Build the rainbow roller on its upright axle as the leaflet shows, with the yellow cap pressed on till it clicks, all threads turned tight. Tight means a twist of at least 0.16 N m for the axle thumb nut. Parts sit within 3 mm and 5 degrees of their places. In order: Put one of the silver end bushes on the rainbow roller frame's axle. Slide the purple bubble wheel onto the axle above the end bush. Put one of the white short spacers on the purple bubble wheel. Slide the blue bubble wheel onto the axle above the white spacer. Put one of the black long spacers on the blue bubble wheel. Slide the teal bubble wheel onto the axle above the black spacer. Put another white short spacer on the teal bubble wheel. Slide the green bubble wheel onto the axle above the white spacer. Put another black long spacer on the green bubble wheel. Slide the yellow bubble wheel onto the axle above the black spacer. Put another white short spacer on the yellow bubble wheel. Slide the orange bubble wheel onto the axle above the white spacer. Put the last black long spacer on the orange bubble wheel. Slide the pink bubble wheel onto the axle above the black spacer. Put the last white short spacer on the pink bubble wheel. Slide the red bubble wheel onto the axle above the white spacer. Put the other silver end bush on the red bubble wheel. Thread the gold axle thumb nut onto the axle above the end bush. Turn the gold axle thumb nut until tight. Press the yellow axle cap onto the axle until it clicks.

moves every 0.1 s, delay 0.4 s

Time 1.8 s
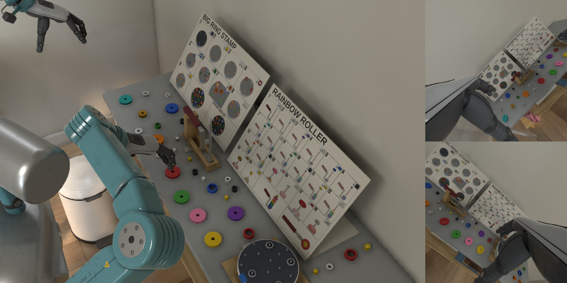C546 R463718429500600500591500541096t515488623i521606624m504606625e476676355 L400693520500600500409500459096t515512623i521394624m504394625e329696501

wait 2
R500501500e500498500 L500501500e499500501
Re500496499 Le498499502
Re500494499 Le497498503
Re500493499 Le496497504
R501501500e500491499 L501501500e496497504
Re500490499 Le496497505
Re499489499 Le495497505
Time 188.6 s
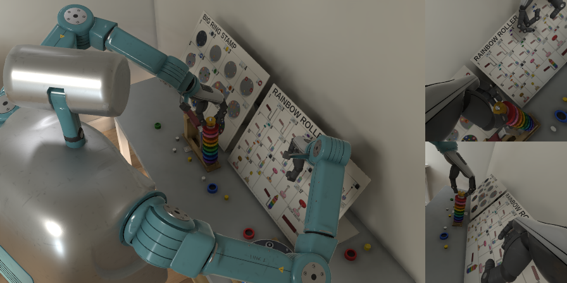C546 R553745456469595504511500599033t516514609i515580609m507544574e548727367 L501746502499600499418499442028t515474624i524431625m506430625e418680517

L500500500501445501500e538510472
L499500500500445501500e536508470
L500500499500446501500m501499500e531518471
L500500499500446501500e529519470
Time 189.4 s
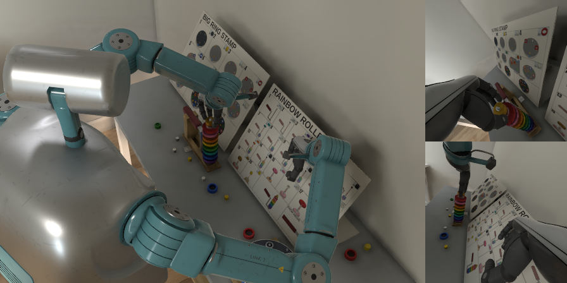C546 R553745456470595504511500599033t516514609i515580609m507544574e548727367 L502746503500600500555499417029t515475624i524431625m506431625e446687498

Lt502489497i499506498m499505498
Lt503480494i498510497m499508497
Lt503477492i498512496m499510496
L499500500500504500500
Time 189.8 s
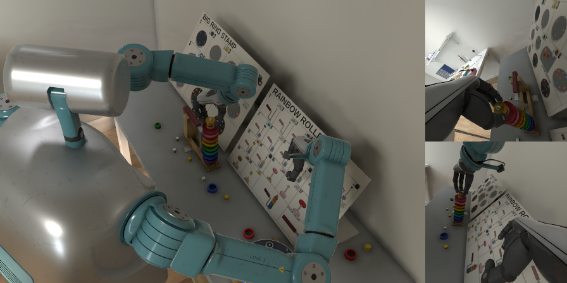C546 R553745457469595504511500599033t516514609i515580609m507544574e548728367 L501746502500600500590500456023t514472625i524434626m507434626e454689488

L499500500500510500500t503480494i498512497m500509497
L500500501500521500500t502485496i499510498m500506498e489500515
L500500501500538500500e481500525
L500500501500550500500t501484495i498510497m500506498e474487529
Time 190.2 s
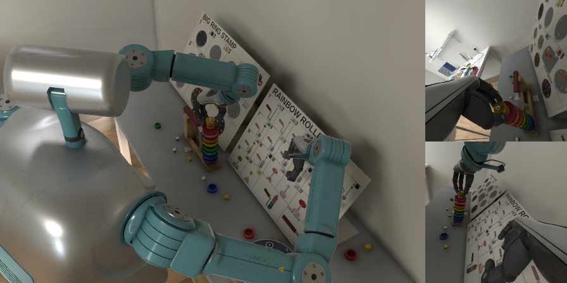C546 R553745456469595504511500599033t516514609i515580609m507544574e548727367 L502746502500600500590500456020t514470624i524434625m506435625e454689488

L500500500500554500500t502481494i498511497m500507498
L500500500500554500500t502478493i498512496m500508497e470480526
L500500500499554500500t502477492m500509497
L499500500499554500500t502478492
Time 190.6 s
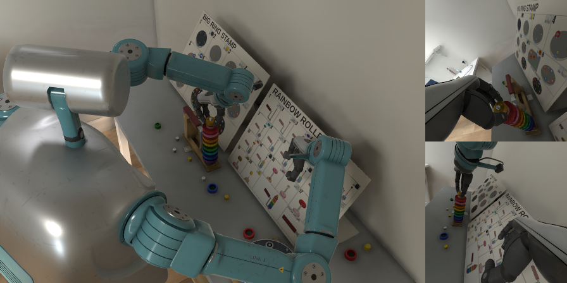C546 R553745456469595504511500599033t516514609i515580609m507544574e548727367 L502746502500600500563500422020t515470624i525435626m506436625e447686498

L499500500499554500500
L500500500499554500500
L500501500499554500500e458501520
L500501500499553500500
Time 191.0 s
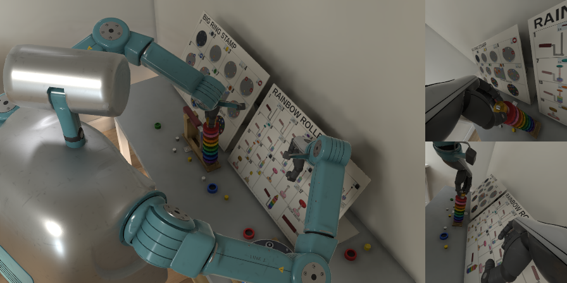C546 R553745456469595504511500599033t516514609i515580609m507544574e548727367 L502746502500600500486500401019t515470624i525435625m505436625e432680509

L500501499499548500500
L501501500499543500500t501483494i498510497m501508497
L501500501499533499500t500493498i499504499m500503499
L501500501500521499500t500501500i500499500m500499500e494502502
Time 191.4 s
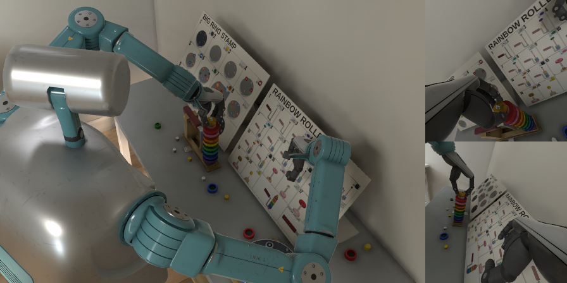C546 R553745457469595504511500599033t516514609i515580609m507544574e548727367 L501746502499600500419500442019t515469624i525435625m505436625e415680518

L500500500500506500500i500498500
L500500499500491500500t500501500i500498500m500498500
L500501499500474501500t500501500i500498500m500497500
L500500500500461501500t500502500i500497500m500496500
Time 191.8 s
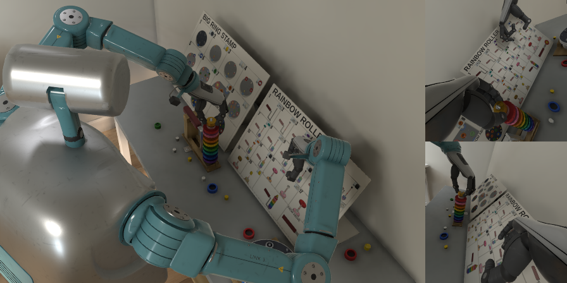C546 R553745457469595504511500599033t516514609i515580609m507544574e548727367 L502746502500600500400500495020t515471624i525435625m506436625e409682521

L501500500501453500500t501502500m500496500
L501500500501448500500m500499500
L501500500501446500500
L500499501501445500500t500501500i499500500e542501479
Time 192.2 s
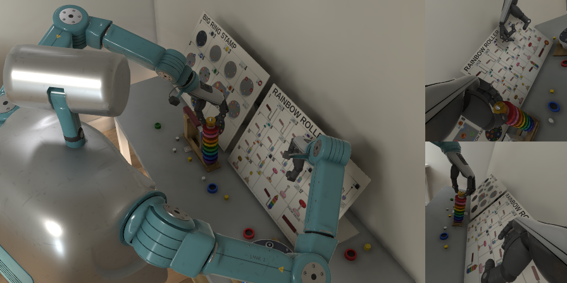C546 R553745457469595504511500599033t516514609i515580609m507544574e548727367 L501747502499600500404499473025t515473624i525432626m505433625e412680519

L500499501501445500500m501500500
L500500500501445500500
L500500500501444501500e540511471
L500500500501444501500e537509469
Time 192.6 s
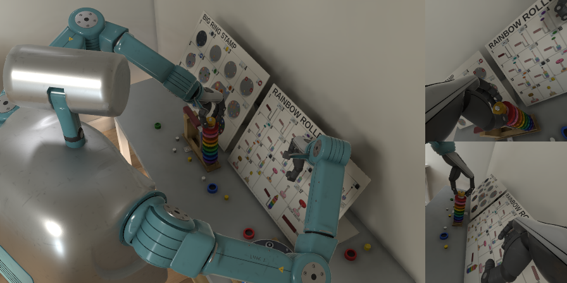C546 R553745456469595504511500599033t516514609i515580609m507544574e548727367 L502747502500600499441499419029t516474624i525430626m505431625e423681515

L500499499501445501500e531519471
L499500499501446501500e530517469
L499501500500455501500t500495500i500505500m500505500e523506471
L500499500501470500500e517499478
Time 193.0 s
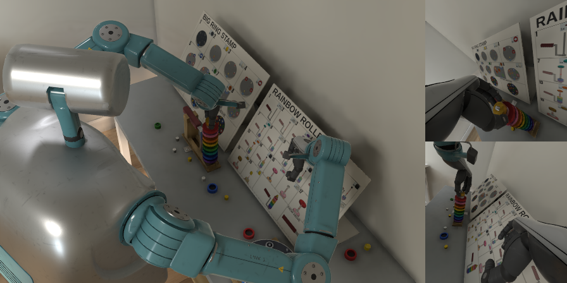C546 R553746457469595504511500599033t516514609i515580609m507544574e548727367 L502747503500600499529499404030t515475624i524430626m506431625e444685501

L500499500501484500500i500506500
L500500500500494500500t500501500m500501500
Lt501492498i499504499m500504499
Lt502482495i498508497m500508497
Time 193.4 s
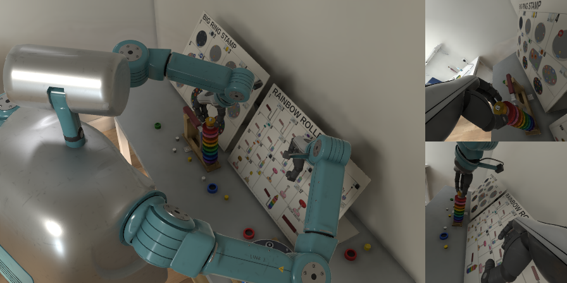C546 R553745457470595504511500599033t516514609i515580609m507544574e548727367 L502747502500600500582500443028t515475624i524431626m506432625e452689491

hold
L500500500500504500500i499509497
L500500501500510500500m499508497
L500500501500523500500t502483495e489498516
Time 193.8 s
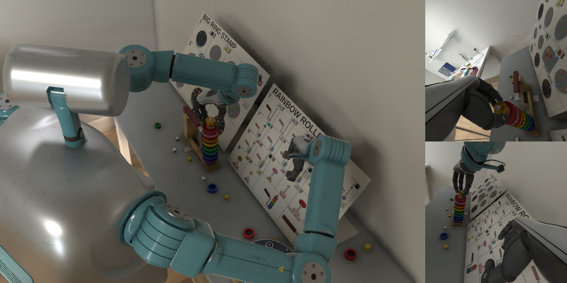C546 R553745457469595504511500599033t516514609i515580609m507544574e548727367 L501746502500600500590500456023t515473624i524435626m506435625e454689488

L500500501500540500500e479497527
L500500500500551499500t502481494i498510497e474486530
L500500500500554499500t502479493i498511497m500508497e472477527
L499500500500554500500t502477492i498512496m500509496
